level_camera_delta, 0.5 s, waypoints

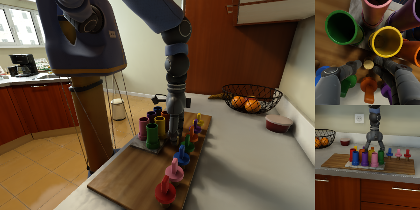R 60 313 471, 0 100 -1, 24 1 97, 31, tips 0 -28 177, 15 26 178, -15 26 178. Base. Camera 365, -1 37 93, 100 2 0

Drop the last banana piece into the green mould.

R500504500500499500490t500505500i500496500m500495500 B500500500
